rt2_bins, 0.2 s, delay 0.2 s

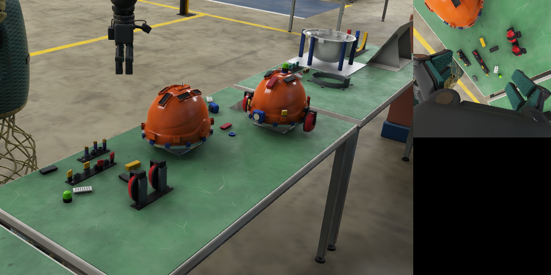R 593 -432 369, 0 0 -100, 0 -100 0, 112. Base. Camera 648 -1991 875, 13 89 -43, 99 -12 5

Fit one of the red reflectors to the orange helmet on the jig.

0 128 128 128 128 128 128 0 114 128 143
